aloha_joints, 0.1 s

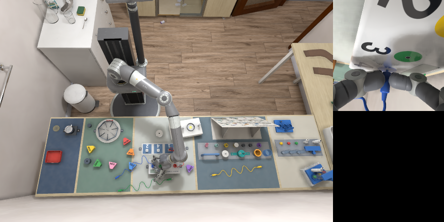R joints -60 94 -73 53 10 87 -23, 710 215 837, 19 -68 -70, 95 31 -4, 4, tips 0 -17 159, 30 96 176, 0 11 160, -30 94 176. Torso joints 786. Base. Camera 767 264 2279, -33 5 -94, 6 100 3
[-1.046, 1.637, -1.270, 0.920, 0.171, 1.517, -0.401, 0.03, 0.000, -0.017, 0.159, 0.030, 0.096, 0.176, 0.000, 0.011, 0.160, -0.030, 0.094, 0.176, 0.786, 0.000, 0.000, 0.000]

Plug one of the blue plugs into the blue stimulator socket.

[-1.043, 1.640, -1.268, 0.916, 0.171, 1.519, -0.404, 0.00, 0.000, -0.007, 0.153, 0.030, 0.095, 0.176, 0.000, -0.004, 0.151, -0.030, 0.094, 0.176, 0.786, 0.000, 0.000, 0.000]
